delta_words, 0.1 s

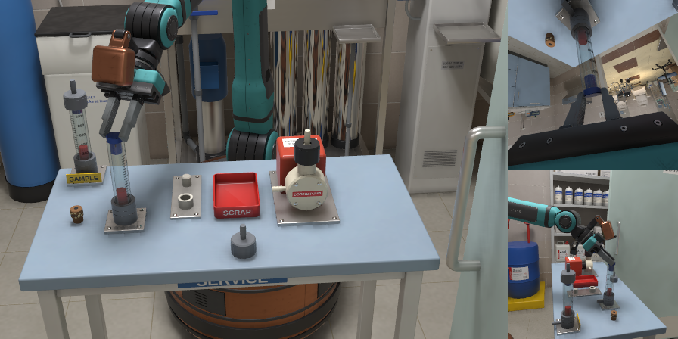R -259 554 1093, -26 63 -73, 94 0 -33, 29. Camera 1610, -1 50 86, 100 2 0

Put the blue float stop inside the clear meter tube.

R right 1 tipaway 0 open 17
